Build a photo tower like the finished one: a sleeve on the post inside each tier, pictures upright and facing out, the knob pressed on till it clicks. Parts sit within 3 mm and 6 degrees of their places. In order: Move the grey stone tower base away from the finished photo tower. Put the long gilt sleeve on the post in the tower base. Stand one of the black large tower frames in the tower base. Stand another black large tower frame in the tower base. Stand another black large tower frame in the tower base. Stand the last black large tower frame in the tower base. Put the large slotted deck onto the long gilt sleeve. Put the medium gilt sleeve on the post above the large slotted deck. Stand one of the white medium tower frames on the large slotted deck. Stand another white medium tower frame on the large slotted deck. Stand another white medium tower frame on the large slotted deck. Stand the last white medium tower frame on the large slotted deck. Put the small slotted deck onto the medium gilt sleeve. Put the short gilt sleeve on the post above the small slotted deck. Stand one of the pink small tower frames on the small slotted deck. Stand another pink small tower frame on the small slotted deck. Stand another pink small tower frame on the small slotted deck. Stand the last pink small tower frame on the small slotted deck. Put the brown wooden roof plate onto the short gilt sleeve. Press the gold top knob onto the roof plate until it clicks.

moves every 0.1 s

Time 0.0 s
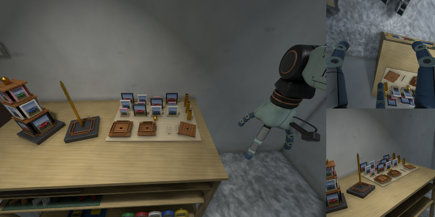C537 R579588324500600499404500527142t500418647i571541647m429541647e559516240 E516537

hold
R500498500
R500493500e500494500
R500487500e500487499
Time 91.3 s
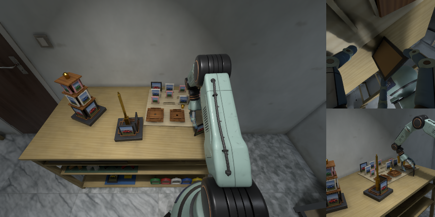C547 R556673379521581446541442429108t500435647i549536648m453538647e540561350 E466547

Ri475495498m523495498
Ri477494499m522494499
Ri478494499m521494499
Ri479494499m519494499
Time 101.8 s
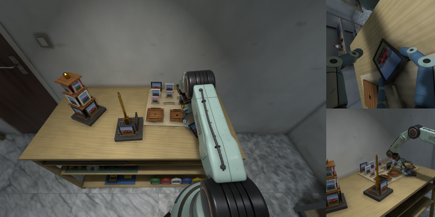C547 R555679380537566435474575561093t500449646i548527647m452532646e535580356 E466547

R500496500m523490497
R500494500i476495497m524490497
R500491500m524490497
R500488500i475495497m525492497
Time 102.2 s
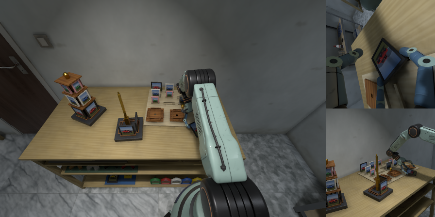C547 R555677380537566435474575561092t500448646i548526647m452527646e535578355 E466547

R500487500i475495497
R500485500i474495497m527494497
R500485500
R500485500i473495496m528494496
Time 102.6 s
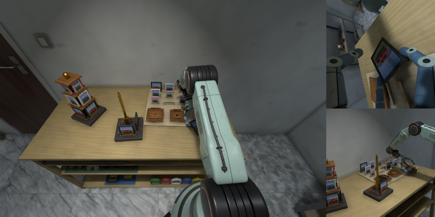C547 R555671380537566435474575561091t500448646i548526647m452525646e535573354 E466547

R500486500m528494496
R500489500i472494496m529494496
R500491500
R500493500i471494495m530495495
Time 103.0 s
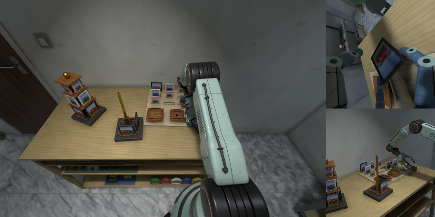C547 R555665380537566435474575561091t500448646i548526647m452525646e535570353 E466547

R500496500m531495495
Ri470494495
Ri469494495m532495495
hold
Ri468494495m533495495
R500498500i468494494
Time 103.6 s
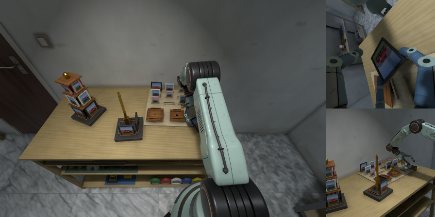C547 R555664380537566435474575561091t500448646i548526647m452525646e535569352 E466547

R500493500i467494494m534495494
R498488502501500500500m535495494
R493484509503501500500i466494494
R486484516506501500500m536495494
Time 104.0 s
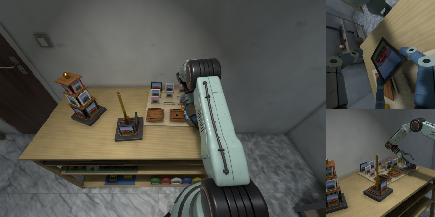C547 R553659383536569437474572564091t500448646i548526647m452525646e534566351 E466547

R478487525510502501500i465494493
R473490530515503502500m537495493
R472493529519504502500i464493493
R473494526523506502500m538495493
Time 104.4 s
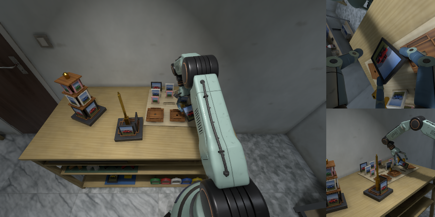C547 R543656394532581451476557578091t500448646i548526646m452526646e530563349 E466547

R477495522524507503500i463493492
R478496520525507504500m539495492
R479498518525506505500i462493492
R479498517524507506500m540495492
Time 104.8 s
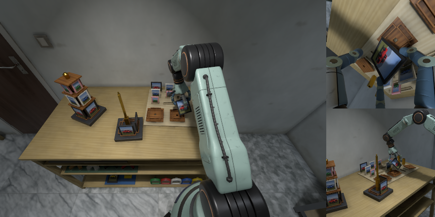C547 R532655405523596484484520597091t500448646i548526646m452526646e528550342 E466547

R479499517524507507500i461493491
R480500519524507507500m541495492
R480502522524507508500i460493491m541494491
R480504525522507508500
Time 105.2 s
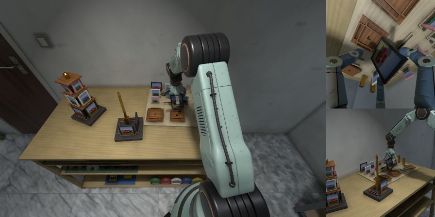C547 R522655415512598517495483598091t500448646i548526646m452527646e527542336 E466547

R479506530521507508500i459493490m542494491
R480510533519506508500
R481516533515504506500m543493490
R485520528510502504500i458493490
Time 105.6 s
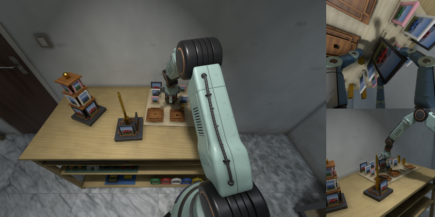C547 R513660429505592539505460592091t500448646i548526646m452527646e524545338 E466547

R491521517506501503500m544493490
R497518507
R500511502i457493489m545493489
R501505501501500500500
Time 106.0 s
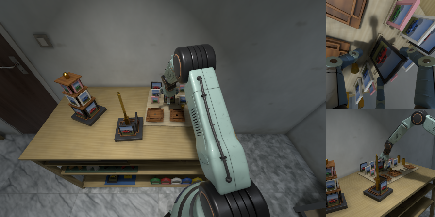C547 R512666432503590543507457590091t500448646i548526646m453527646e523551342 E466547

R501502500i456493489m545492489
hold
hold
R501502499501500500500i455493489m546493488
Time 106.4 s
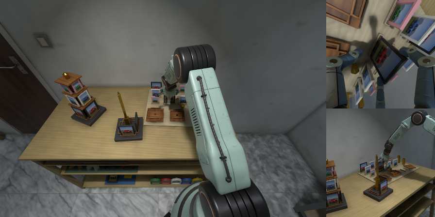C547 R512667432503590544507456590091t500448646i548526646m453527646e523552342 E466547

R501504499502500499500
R501505499503500499500
R501505498503500500500
Ri454493488
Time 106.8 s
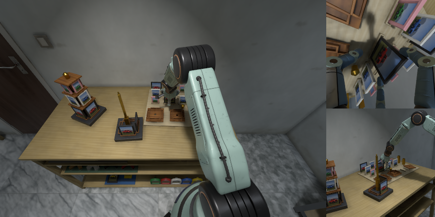C547 R512669432504588547507453588091t500448646i548526646m453527646e522552342 E466547

hold
hold
R501501500501501500500
R502501500502501501500
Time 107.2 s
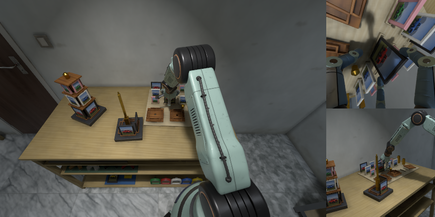C547 R513669432504588548507452588091t500448646i548526646m453527646e522552342 E466547

R501502499
R500504499i454494488
R500506499501501500500
R500507499
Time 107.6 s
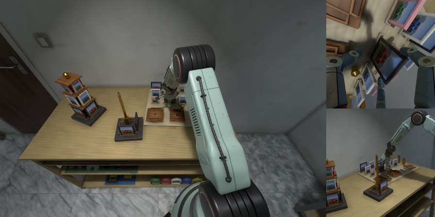C547 R513670432504586550508450586092t500448646i548527646m453529646e522552342 E466547

R500508498501500500500i453494488
R501509498
hold
Ri452494488
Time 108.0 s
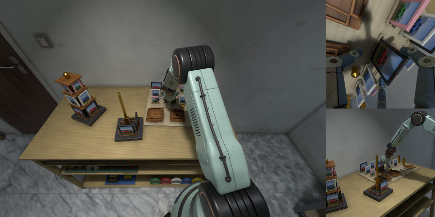C547 R513671432504586551507449585093t500448646i549527646m454532646e522552342 E466547

Rm544487489
hold
Rm544486489
R501503499m543485489
R501502499i452495488
